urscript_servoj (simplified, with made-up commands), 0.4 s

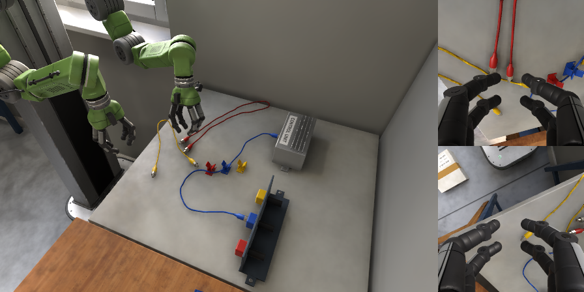R joints -3 -52 65 103 126 141 63, 343 -183 117, 13 1 -99, 41 91 6, 29, tips 19 -23 147, 18 22 147, -18 22 147, -18 -22 147. L joints -20 -2 27 90 149 127 -30, 486 -11 80, 15 -30 -94, 97 -14 19, 28, tips 19 22 146, 18 -22 146, -18 -22 147, -18 22 147. Torso joints 785. Base. Camera 853 -641 773, -25 63 -73, 92 38 1
right: servoj([-0.0556, -0.9092, 1.1429, 1.8015, 2.1942, 2.4545, 1.1049])
right: rq_move(197)
right: set_thumb([0.019, -0.023, 0.147])
right: set_index([0.018, 0.022, 0.147])
right: set_middle([-0.018, 0.022, 0.147])
right: set_ring([-0.018, -0.022, 0.147])
left: servoj([-0.3481, -0.0278, 0.4794, 1.5717, 2.5961, 2.2093, -0.5308])
left: rq_move(198)
left: set_thumb([0.019, 0.022, 0.146])
left: set_index([0.018, -0.022, 0.146])
left: set_middle([-0.018, -0.022, 0.147])
left: set_ring([-0.018, 0.022, 0.147])
set_torso([0.785])
set_base([0.000, 0.000, 0.0000])

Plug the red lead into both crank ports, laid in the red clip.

right: servoj([-0.0554, -0.9082, 1.1430, 1.8001, 2.1942, 2.4545, 1.1046])
right: set_index([0.018, 0.022, 0.146])
left: servoj([-0.4202, 0.1065, 0.4643, 1.3499, 2.3985, 2.2914, -0.5841])
set_base([0.000, 0.000, 0.0001])
